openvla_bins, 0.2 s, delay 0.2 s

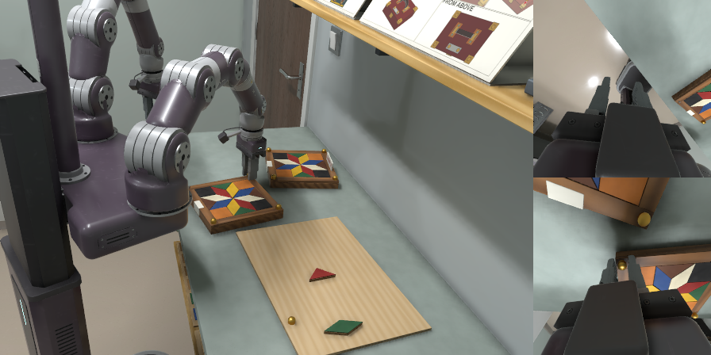R -52 -13 1502, -6 87 48, 54 43 -72, 23. L -355 -192 1551, -5 87 48, 82 31 -48, 42. Base. Camera 756, 6 -88 -48

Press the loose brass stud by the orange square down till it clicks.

128 123 126 128 128 128 62 128 128 128 128 128 128 114 128 128 128
